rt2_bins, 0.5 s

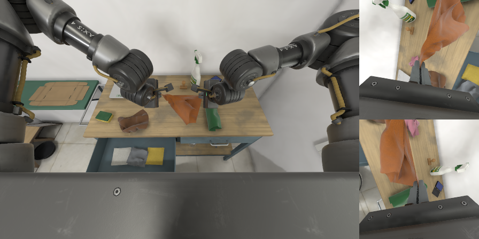R 516 -106 1137, 62 23 -75, 77 0 64, 2. L 514 99 1146, 64 -14 -76, -76 1 -65, 2. Base. Head 0 59. Camera 118 0 1573, 52 0 -86, 0 -100 0

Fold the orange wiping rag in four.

0 128 128 129 126 126 127 255 127 128 127 128 128 131 255 128 128 128 128 128
